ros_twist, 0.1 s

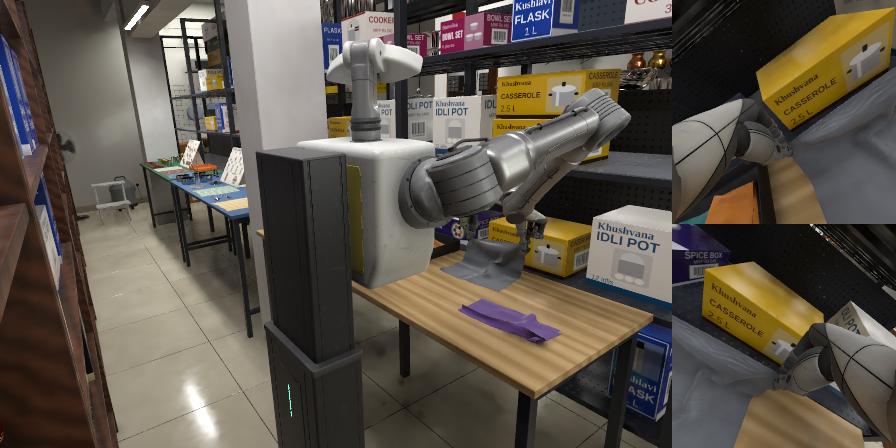R 694 32 117, 4 5 -100, 100 0 4, 0, tips 17 41 136, 19 53 135, 7 49 68, -11 47 60. L 685 259 94, 4 -5 -100, -100 0 -4, 0, tips 19 -53 133, 17 -67 135, 7 -49 67, -11 -47 60. Base. Camera -484 -735 597, 50 82 -28, 84 -54 -6

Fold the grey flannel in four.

right_twist: {linear: {x: 0.021, y: -0.004, z: -0.031}, angular: {x: 0.03, y: -0.12, z: 0.00}}
right_gripper: {position: 0.000}
right_thumb: {thumb_x: 0.000, thumb_y: 0.000, thumb_z: 0.000}
right_index: {index_x: 0.000, index_y: 0.000, index_z: 0.000}
right_middle: {middle_x: 0.000, middle_y: 0.000, middle_z: 0.000}
right_ring: {ring_x: 0.000, ring_y: 0.000, ring_z: 0.000}
left_twist: {linear: {x: 0.019, y: 0.000, z: -0.030}, angular: {x: -0.07, y: -0.11, z: -0.02}}
left_gripper: {position: 0.000}
left_thumb: {thumb_x: 0.000, thumb_y: 0.000, thumb_z: 0.000}
left_index: {index_x: 0.000, index_y: 0.000, index_z: 0.000}
left_middle: {middle_x: 0.000, middle_y: 0.000, middle_z: 0.000}
left_ring: {ring_x: 0.000, ring_y: 0.000, ring_z: 0.000}
cmd_vel: {linear: {x: 0.000, y: 0.000}, angular: {z: 0.00}}
